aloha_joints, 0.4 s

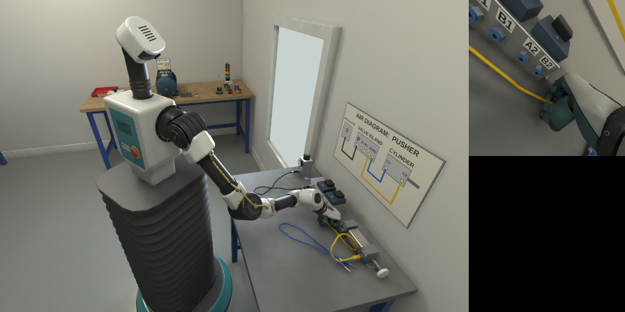R joints 7 35 63 3 -43 40, 416 -602 -4, -5 -14 -99, 76 -64 6, 0, tips 18 35 106, 19 51 107, 7 44 70, -10 40 62, -21 40 56. Torso joints 398. Base. Camera -447 -729 892, 66 51 -55, 61 -79 -1
[0.116, 0.605, 1.102, 0.058, -0.753, 0.700, 0.00, 0.018, 0.035, 0.106, 0.019, 0.051, 0.107, 0.007, 0.044, 0.070, -0.010, 0.040, 0.062, -0.021, 0.040, 0.056, 0.398, 0.000, 0.000, 0.000]

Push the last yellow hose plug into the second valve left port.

[0.007, 0.656, 1.242, 0.098, -0.813, 0.818, 0.00, 0.019, 0.047, 0.100, 0.022, 0.039, 0.100, 0.007, 0.044, 0.065, -0.010, 0.040, 0.059, -0.021, 0.041, 0.054, 0.398, 0.000, 0.000, 0.000]
